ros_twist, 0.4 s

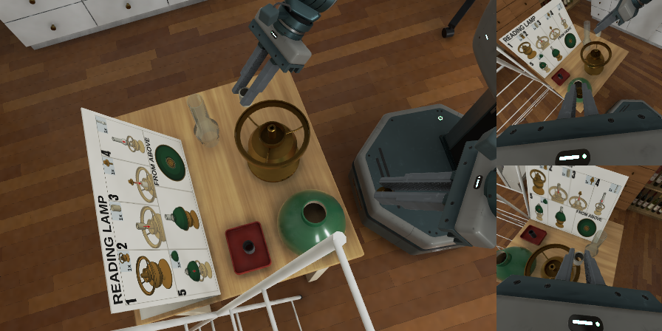R 676 -28 236, 61 24 -76, 36 -93 0, 24. L 481 264 342, 51 -37 -78, -59 -81 0, 14. Camera 681 417 923, 1 -38 -93, -98 16 -8

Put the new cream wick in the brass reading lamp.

right_twist: {linear: {x: -0.079, y: 0.101, z: -0.037}, angular: {x: -0.01, y: 0.00, z: 0.07}}
right_gripper: {position: 0.019}
left_twist: {linear: {x: 0.000, y: 0.001, z: 0.000}, angular: {x: 0.00, y: 0.00, z: 0.00}}
left_gripper: {position: 0.009}
